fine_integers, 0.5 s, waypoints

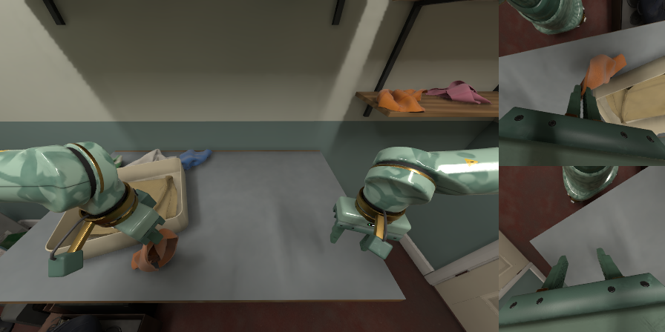R 339 -233 172, 0 -1 -100, 28 96 -1, 55. L 332 208 206, 12 -7 -99, 41 91 -1, 6. Base. Head 0 40. Camera 154 0 556, 77 0 -64, 0 -100 0
33915,-23257,17169,-4362,-31078,104,5480,33226,20831,20567,6231,29463,-593,649,0,0,0,10,6983

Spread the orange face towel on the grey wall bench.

33940,-23267,17157,-4360,-31078,98,5480,36575,17964,28210,4835,28399,-866,733,4,10,3,9,6981
